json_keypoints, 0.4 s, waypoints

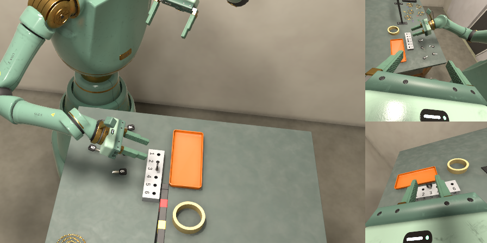R 513 -295 118, 75 55 -35, 60 -80 1, 45. L 339 -21 313, 22 -80 -56, -97 -25 -3, 110. Camera 1117 -1028 1346, -36 55 -75, 76 65 11
{"right": {"points": [422.3, -361.4, 160.5, 493.4, -268.8, 117.8, 532.0, -320.8, 118.3]}, "left": {"points": [312.7, 74.8, 380.4, 276.0, -37.3, 311.7, 401.9, -5.2, 315.2]}}

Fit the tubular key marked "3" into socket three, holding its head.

{"right": {"points": [412.5, -369.3, 184.9, 482.8, -276.1, 142.3, 521.8, -327.8, 142.8]}, "left": {"points": [312.6, 74.7, 380.4, 276.1, -37.3, 311.6, 402.0, -5.2, 315.1]}}
